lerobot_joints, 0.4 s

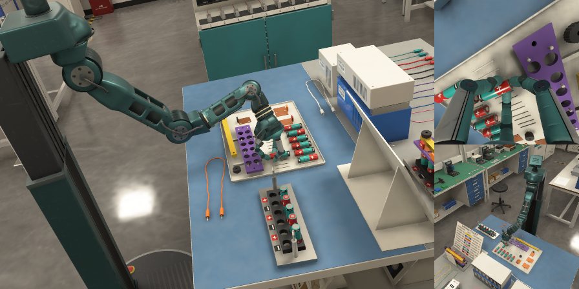R joints 2 33 76 -37 -92 -117, 574 -86 25, 0 0 -100, -31 95 0, 18, tips 0 -18 152, 13 7 151, -17 10 152. Torso joints 658. Base. Camera 202 -1139 880, 15 81 -57, 94 -29 -18
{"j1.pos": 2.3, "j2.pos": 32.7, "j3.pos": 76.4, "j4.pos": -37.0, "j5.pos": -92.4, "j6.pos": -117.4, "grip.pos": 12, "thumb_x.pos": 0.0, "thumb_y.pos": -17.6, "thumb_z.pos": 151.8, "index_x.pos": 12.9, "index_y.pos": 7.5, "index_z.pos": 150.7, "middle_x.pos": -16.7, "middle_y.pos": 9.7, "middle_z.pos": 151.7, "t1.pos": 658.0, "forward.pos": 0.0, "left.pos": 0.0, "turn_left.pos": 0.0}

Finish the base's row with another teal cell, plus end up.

{"j1.pos": 4.1, "j2.pos": 32.6, "j3.pos": 84.7, "j4.pos": -35.5, "j5.pos": -98.5, "j6.pos": -110.1, "grip.pos": 2, "thumb_x.pos": 0.0, "thumb_y.pos": -7.3, "thumb_z.pos": 147.0, "index_x.pos": 5.4, "index_y.pos": 3.5, "index_z.pos": 147.2, "middle_x.pos": -4.3, "middle_y.pos": 0.2, "middle_z.pos": 145.2, "t1.pos": 658.1, "forward.pos": 0.0, "left.pos": 0.0, "turn_left.pos": 0.0}
